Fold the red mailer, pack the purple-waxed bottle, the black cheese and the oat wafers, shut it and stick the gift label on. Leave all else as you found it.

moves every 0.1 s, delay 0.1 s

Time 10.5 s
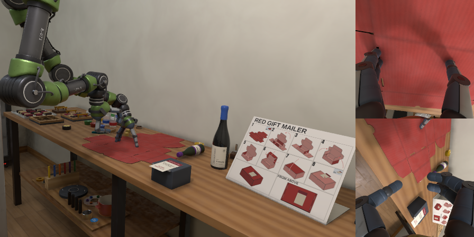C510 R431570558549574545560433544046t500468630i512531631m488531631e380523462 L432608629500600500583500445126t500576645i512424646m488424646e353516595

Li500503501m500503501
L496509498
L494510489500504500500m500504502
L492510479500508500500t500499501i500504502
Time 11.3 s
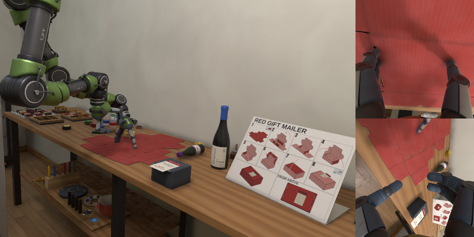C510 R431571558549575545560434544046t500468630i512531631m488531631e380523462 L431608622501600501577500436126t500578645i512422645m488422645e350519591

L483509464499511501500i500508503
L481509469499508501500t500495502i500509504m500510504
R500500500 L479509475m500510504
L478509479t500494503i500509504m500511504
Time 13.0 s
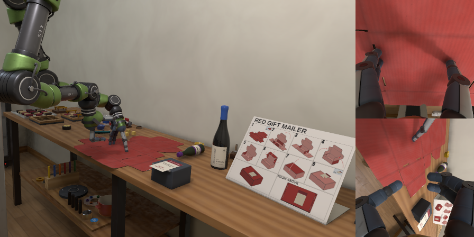C510 R424581554554567552554426540046t500468630i512531631m488531631e381519450 L425608609501600502569500427126t500576645i512426647m488425646e341524582

R478548485510497491500
R485548490509498491500 Lm500512505
R493545496508499492500
R498541502507499494500 Lm500513505
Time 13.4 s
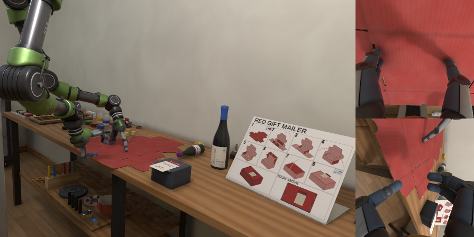C510 R417596548559554560544416533046t500468630i512531631m488531631e391516442 L425608609501600502569500427126t500576645i512426647m488425646e340524582

R505533507 Lm500513504
R509525511 Lt500489504
R512515514
R513506514 Lm500513504
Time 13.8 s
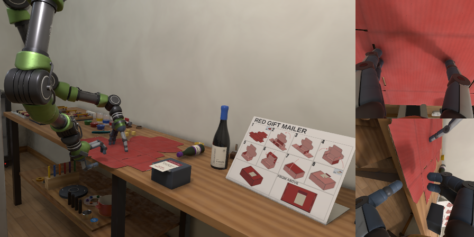C510 R418607550561547564539412528046t500468630i512531631m488531631e393518447 L425608609501600501569500427126t500575645i512426647m488425647e340524582

R512495512497500502500
R510487510494500505500
R510480511488500511500 Lm500514504
R512475514483500516500
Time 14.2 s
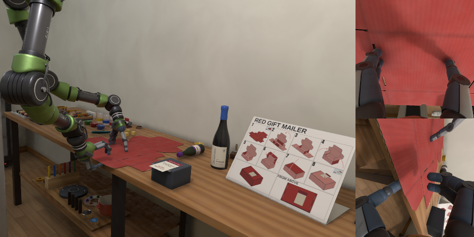C510 R422607554560551562541414531046t500467630i512531631m488531631e386520451 L425608609501600501569500427126t500575645i512426647m488425646e340524582

R515473518479500521500
R519471523477500524500t500504499
R523472527478500524500
R527473530479500522500t500506498 Li500507502
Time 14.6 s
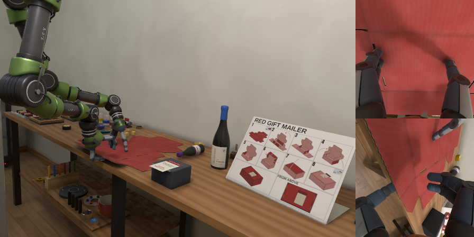C510 R426601557549572550555430546050t500464630i512531631m488531631e382523460 L425608609501600502569500427126t500575645i512427647m488426646e340524582

R531478533483500517500t500507498
R533485534486500513500t500507498
R533494535490500510500t500507499
R532501533492501507500t500506499 Li500506502
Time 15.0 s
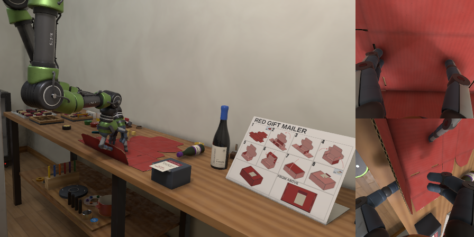C510 R434595566532588534567453558047t500466629i512531631m488531631e388527481 L425608609501600501569500427126t500575646i512427647m488426646e340524582

R529508530494501505500 Lm500513505
R525512526495500504500 Lt500490504i500505502
R518510518
R508505509499500501500
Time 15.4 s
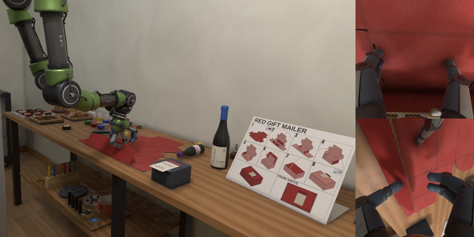C510 R443597576525593527570464561045t500469629i512531631m488531631e398527500 L425608609501600501569500427126t500575646i512427647m488426647e341524582

R494495495503500497500 Lm500513504
R483486484506501493500 Li500505502
R473483473508501491500t500502500
R468484467510501491500 Li500504502
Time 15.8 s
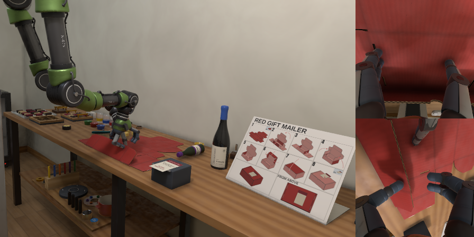C510 R443596576526592528570462560043t500471629i512531631m488531631e397527497 L425608609501600501569500427126t500575646i512427647m488426647e340524582

R468488461510506495500t500499501
R470490458509511501500t500498501 Lt500491503
R476492456508518510500
R481492457507523516500t500498500
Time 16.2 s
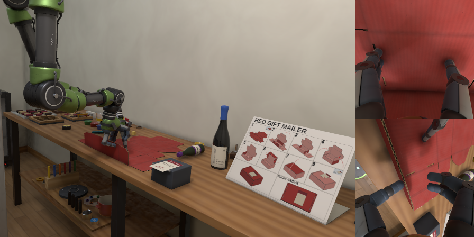C510 R434592565533587536570452553043t500471629i512531631m488531631e386527479 L425608609501600501569500427126t500575646i512427647m488426647e340524582

R485493458507526520500t500498500
R488493461507526521500 Li500504501
R491495471505519516500t500499500 Lt500492503
Li500503501
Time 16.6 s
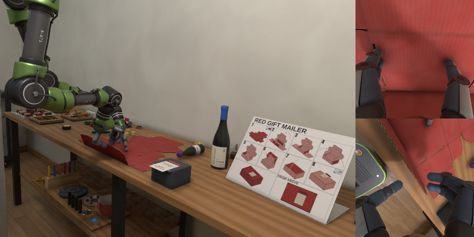C510 R428589550524591535590466525045t500469629i512531631m488531631e375524469 L425608609501600501569500427126t500574646i512427647m488426647e340524582

hold
hold
hold
hold
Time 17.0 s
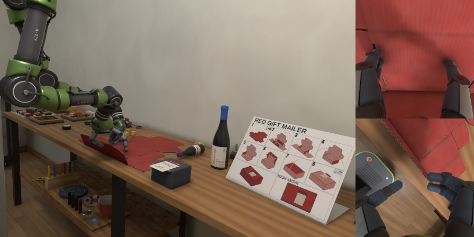C510 R427589547522591535594470519045t500468629i512531631m488531631e373524469 L425608609501600501569500427126t500574646i512427647m488426647e340524582

Lm500513503
hold
R500500501 Lt500493503
Li500502501m500513504
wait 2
R497499487502509507500
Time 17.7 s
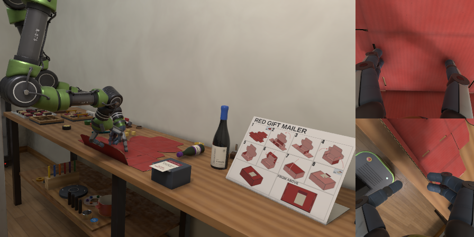C510 R427589547522591535594470519045t500468629i512531631m488531631e373524469 L425608609501600501569500427126t500575646i512427647m488426646e340524582

R494500476504516513500 Lm500512505
R496514473504517514500
R501529480503512510500
R511534496
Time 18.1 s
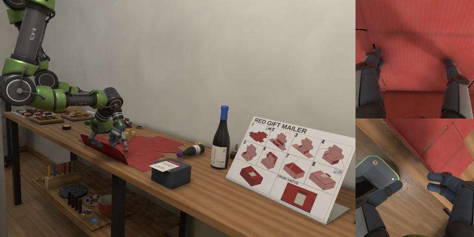C510 R426590542517592535598479507045t500468629i512531631m488531631e369523469 L425608609501600501569500427126t500575646i512426647m488426647e340524582

R520529511
R526518523
R528509531 Lt500493502
R525504536 Li500501501
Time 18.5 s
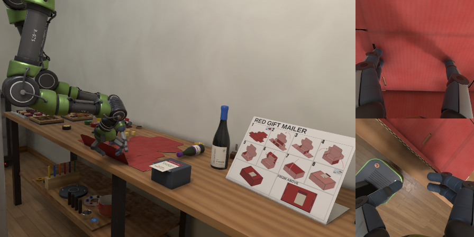C510 R431599543515592536599484502045t500468629i512530630m488531631e372525474 L425608609501600501569500427126t500575646i512426647m488426647e340524582

R520501540
R510500542
R500500542
R490499539500502501500 Lm500513504
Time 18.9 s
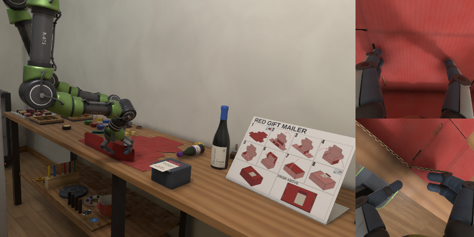C510 R438600554515592535599483502045t500468629i512531630m488531631e383527481 L425608609501600501569501427126t500574645i512426647m488426647e340524582

R482499535501503501500 Lt500494503
R476499530501507503500 Li500502500
R473498526502510504500 Lt500494503
R472498524503514506500
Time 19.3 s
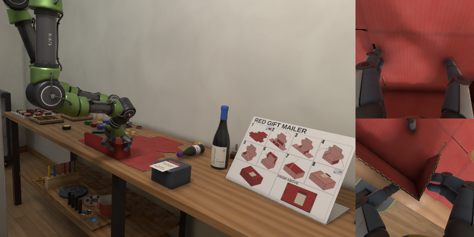C510 R433600567515593535599485497046t500468629i512532631m488531631e387527483 L425608609501600501569500427126t500575646i512426647m488426647e340524582

R473498522503514506500
R480498516502511505500
R489499508501505502500 Lt500494502
R505500496500497499500
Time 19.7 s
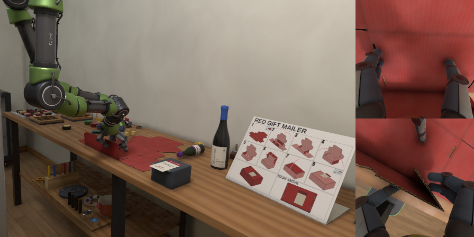C510 R425599573514593535598491484047t500468629i512531631m488533631e387527481 L425608609501600501569500427126t500575646i512426647m488426647e340524582

R519501485499489496500m500497499
R529502476498485494500
R532501472497485494500 Li500501501m500512504
R531496471498489495500
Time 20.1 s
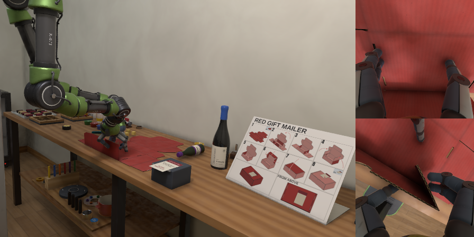C510 R429600570514592536599488492047t500467630i512531631m488531630e387527482 L425608609501600501569501427126t500575645i512427647m488426647e341524582

R528488472
R523473478499498499500m500501500 Li500501500
R520461485499502501500t500502500
R525460498497510506500
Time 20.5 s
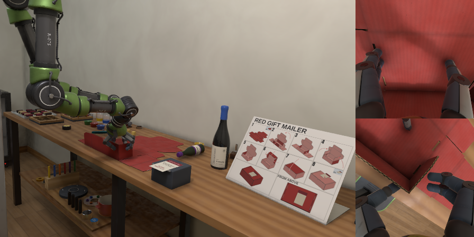C510 R439595561514592536599484501047t500467630i512531631m488530630e386527483 L425608609501600501569501427126t500575645i512426647m488426647e340524582

R533468509494518511500 Lm500511503
R540481518492525515500 Li500500501
R543492523491529517500t500500499
R544498525491530518500t500499500
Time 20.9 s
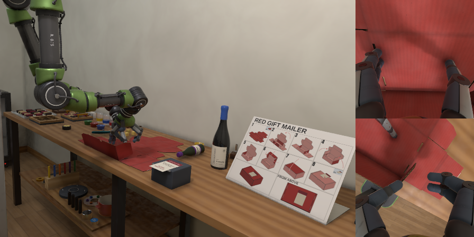C510 R449586563510596528599495484045t500469630i512531631m488531630e396527492 L425608609501600501569500427126t500575645i512426647m488426646e340524582

R544501526492531518500 Li500501500
R544502525492531518500 Lm500512504
R544504526492530517500
R543512528492527514500
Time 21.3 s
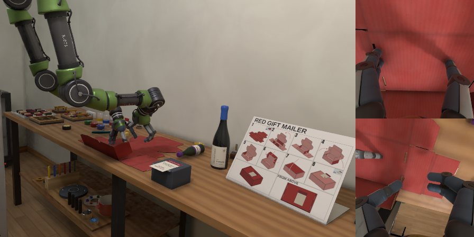C510 R461587570500598518589509456046t500468630i512531631m488531630e408525501 L425608609501600501569500427126t500575645i512426647m488426646e340524582

R541521530493522509500
R534533530495515503500
R526538528496508497500
R516531519
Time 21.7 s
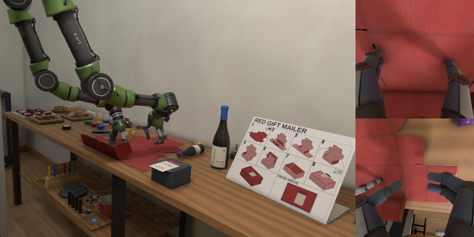C510 R474592579491599511573514434046t500468630i512531631m488531630e424519512 L425608609501600501569500427126t500575645i512426646m488426646e340524582

R508518511 Lm500511505
hold
hold
Lt500495502
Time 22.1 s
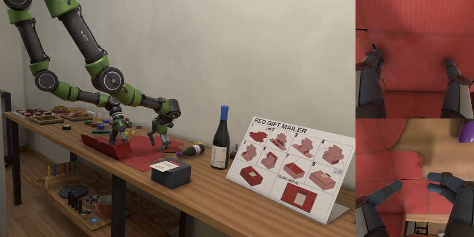C510 R479600584494599509572511431046t500468630i512531631m488531630e431514518 L425608609501600501569501427126t500575646i512426646m488426647e340524582

hold
R499502500
R499516501501499499500 Lm500511503
R498529502502499498500
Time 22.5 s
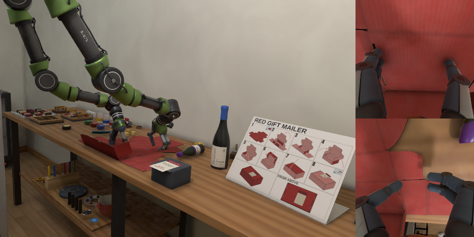C510 R479601584495599510572510431046t500468630i512531631m488531630e431514518 L425608609501600501569501427126t500575646i512426646m488426647e340524582

R498534502
R497529502
R496518503 Lt500496502
R493509505 Li500502501
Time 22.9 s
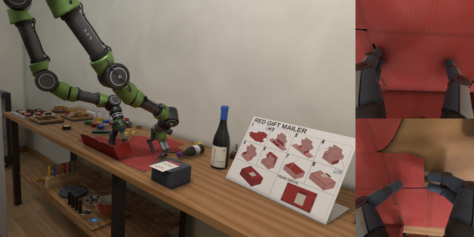C510 R478610585496599511573511432046t500468630i512531631m488531630e435510522 L425608609501600501569500427126t500575645i512426646m488426647e340524582

R492503506
R491500507m500500501
R493495506 Lt500495502
R494489505
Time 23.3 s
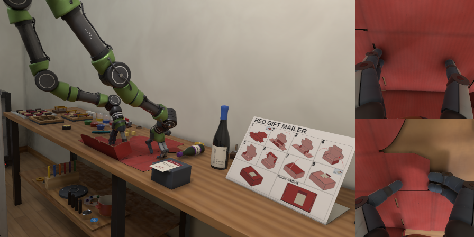C510 R477611586497599511573510432048t500468630i512533631m488533630e436508524 L425608609501600501569501427126t500575646i512426647m488426647e340524582

R493479505
R491470507i500495499m500495500
R486464511500499500500i500494498m500494499
R481464516i500493498m500492499
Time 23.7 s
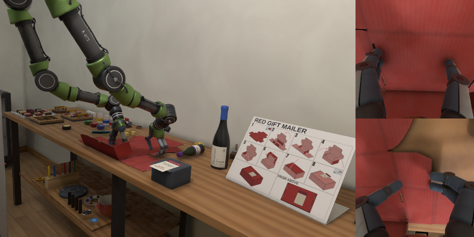C510 R476605587497599511573510432051t500468630i512536632m488536632e431513521 L425608609501600501569500427126t500575646i512426647m488426647e340524582

R475468522i500492498
R471475526i500491497m500490498
R467484529m500489498
R465493531i500499500 Lt500496502
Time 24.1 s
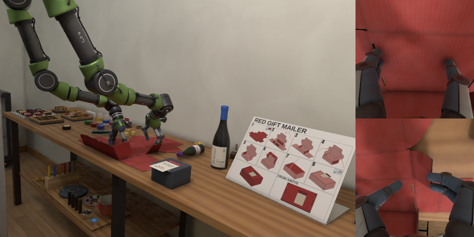C510 R469595593497599510573509432047t500468630i512528629m488535630e424516519 L424608609501600501569500428126t500575646i512425647m488426646e340524582

R465504531i500503502m500490501
R467513529 Li500503501
R471523525i500507503m500499504 Lt500496501
R475530521i500503501m500504504
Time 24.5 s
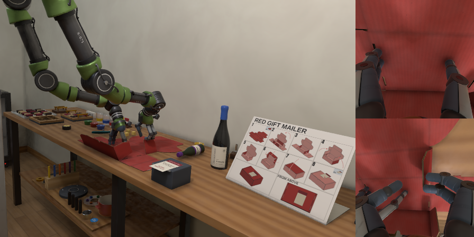C510 R458596604497599510573509433041t500468630i512530631m488521628e420516523 L424608609501600501569500428126t500575646i512426647m488427647e340524582

R479535518i500501500m500507505
R484535515m500506502
R489527510m500506502
R495513504m500505501
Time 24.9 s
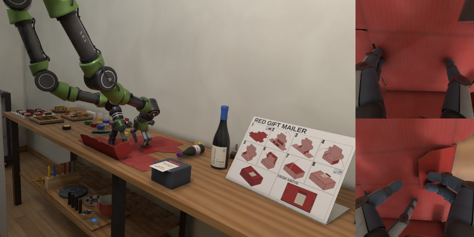C510 R453605609496599511573510433044t500468630i512531631m488528632e421514528 L424608609500600501569501428126t500575645i512426647m488426647e340524582

R503491496m500504500
R511471489
R519462480m500502499
R524462474 Lt500496502
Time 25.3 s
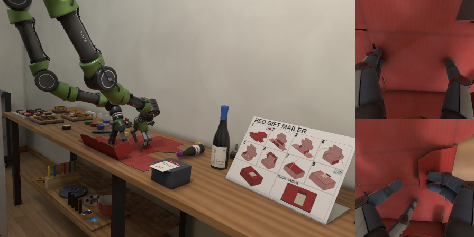C510 R454603608496599511573510433046t500468630i512531631m488532632e421514528 L424608609500600501569501428126t500575645i512426647m488426647e340524582

R530472469m500500499 Lm500510503
R533481464m500499499
R531484456 Li500502501
R527483447m500499500 Lm500510504
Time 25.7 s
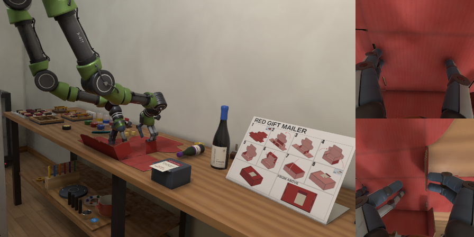C510 R463594598496599511573510433047t500468630i512531631m488532631e421517520 L424608609501600501569500428126t500575645i512426647m488426646e340524582

R523486439499500501500
R521493434498500501500
R519503431497500502500 Lt500496502
R519511431497500502500
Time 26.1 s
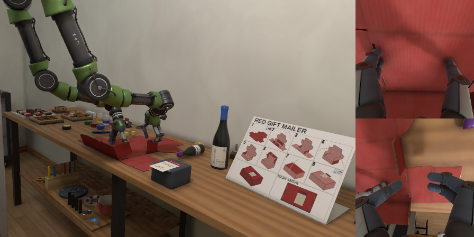C510 R471590580496599511573511433046t500468630i512531631m488531631e420521511 L424608609501600501569500428126t500575646i512426647m488426647e340524582

R518517432497500502500
R517522435497500502500
R514530443
R512534452
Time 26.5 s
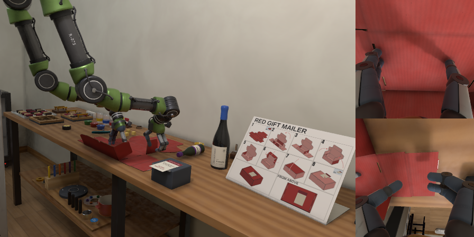C510 R477596559493599508573511432046t500468630i512531631m488531631e419522504 L424608609501600501569500428126t500575646i512426647m488426647e340524582

R508528469
R504516483 Lt500496501
hold
Li500503501
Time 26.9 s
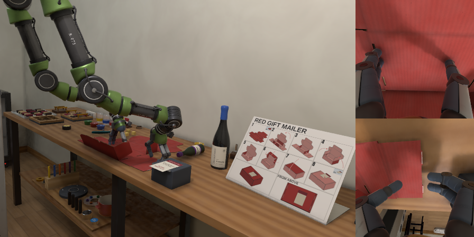C510 R480604548493599507573510432046t500468630i512531631m488531631e422522501 L424608609501600501569500428126t500575646i512426647m488426647e340524582

hold
hold
R498510501500501500500 Lt500497502
R498520502 Lm500510503
R497524503
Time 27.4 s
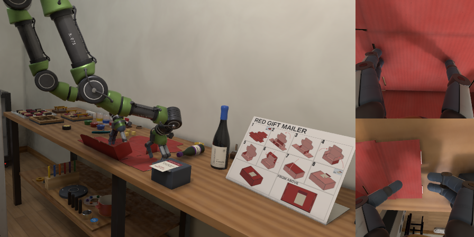C510 R480605548493599507572510432046t500468630i512531631m488531631e422522501 L424608609501600501569501428126t500575646i512426646m488426647e340524582

R497521504 Li500503501
R495514505
R493508507 Lt500496501
R491503508
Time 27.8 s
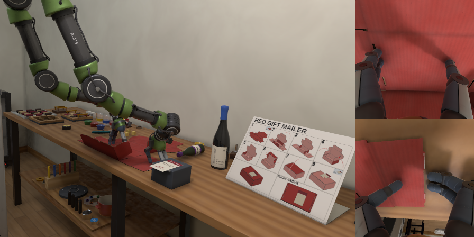C510 R479611550493599507572510432046t500468630i512531631m488531631e424521502 L424608609501600501569500428126t500575646i512426646m488426646e340524582

R490501508
R492497506
R494491504500500501500
R494483504
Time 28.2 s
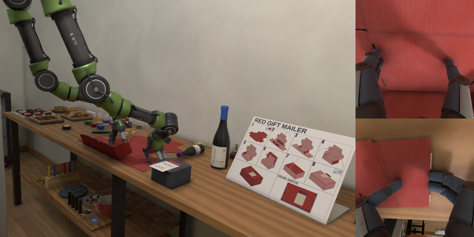C510 R477611552493600507572510431049t500468630i512534631m488534631e422521502 L424608609501600501569500428126t500575645i512426646m488426646e340524582

R493475505i500497499m500496499
R490469508i500495499
R486466512m500494499 Lm500511504
R482466516503500502500i500493498m500492498 Lt500497501
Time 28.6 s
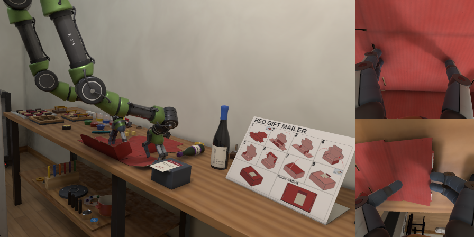C510 R476604553493599507572510431050t500468630i512535632m488536632e419523501 L424608609501600501569500428126t500575645i512425646m488425646e340524582

R478469519508500505500i500492498m500491498 Li500504502
R477474520515499511500i500491498
R477480519522498516500i500491498m500490498
R481488516526498519500i500491499m500491499 Lt500498502
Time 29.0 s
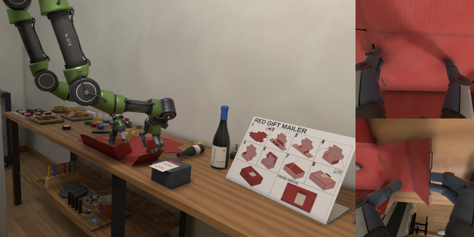C510 R470593558488598515571520433048t500468630i512533630m488533629e414524500 L424608609501600501569500428126t500575645i512425646m488426646e340524582

R485497513527498519500m500493501
R491511509522499515500m500498503 Li500504502
R497524506516499510500i500502503m500502504
R500537503508500504500i500506504m500507506 Lm500510504
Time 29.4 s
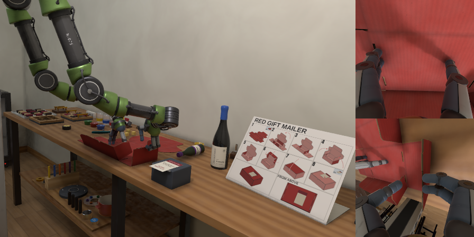C510 R466593562469586540566550444038t500468630i512523629m488522628e421522500 L424608609501600501569500428126t500576646i512426647m488427647e340524582

R501536502503500501500i500507502m500508505
R496510504m500506503 Li500504501
R488481509501500500500i500504501m500505502 Lt500497501
R480460517i500503500m500503500
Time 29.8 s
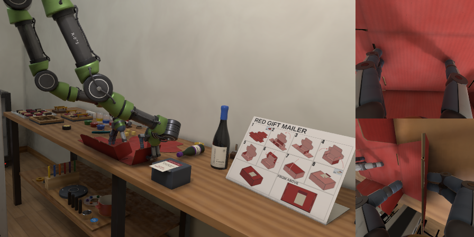C510 R466600563468585542565552445045t500468630i512530630m488530632e426520502 L424608609500600501569500428126t500575646i512426647m488426647e340524582

R474453524502500502500m500502499
R468456530503499503500
R463462535504499504500i500499500m500498499 Lt500497500i500503500m500510503
R459472539506499506500m500496499
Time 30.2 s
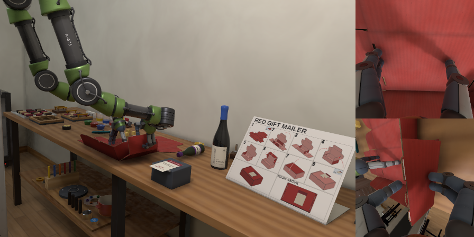C510 R457585571466583544565555447049t500468630i512533631m488535632e413524500 L424608609500600501569501428126t500575645i512426647m488426647e340524582

R457480541507499507500i500498500m500496499 Li500503501
R455491542509499510500m500496499
R457499541511499511500i500499500m500497500 Lt500497502
R468503530509499509500t500504498i500497499m500497499
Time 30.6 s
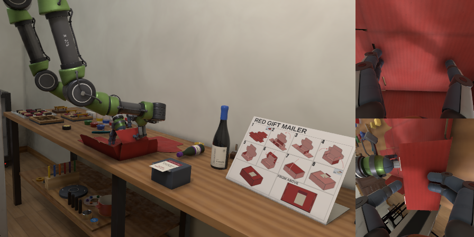C510 R443581584458576550560564452047t500467630i512531631m488531630e409525501 L424608609500600501569501428126t500575645i512426646m488426647e340524582

R484502515505500505500t500496504i500504504m500504505
R506499493499501498500t500487516i500513516m500516518 Lt500496502
R525497475493501493500t500481516i500521516m500527518
R538502462490501489500t500475510i500524510m500537512
